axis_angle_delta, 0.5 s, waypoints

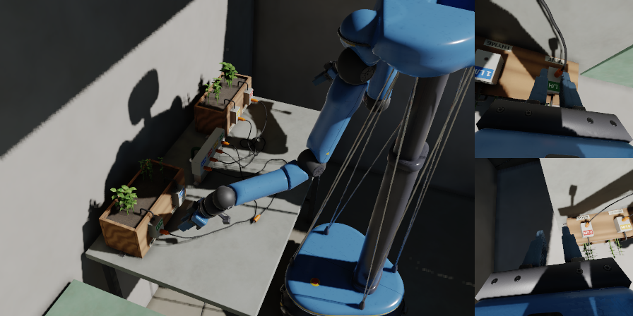R 412 -439 178, 70 9 -70, -13 99 0, 30. L 473 597 120, 63 19 -75, -29 96 0, 24. Base. Camera -209 1413 1350, 37 -65 -66, -86 -50 1

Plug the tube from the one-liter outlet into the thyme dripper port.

right position: 0.0 0.0 0.0
left position: -8.3 -12.7 0.1; rotation: 0.04 0.06 1.00 32.0
base: 0.0 0.0 0.0
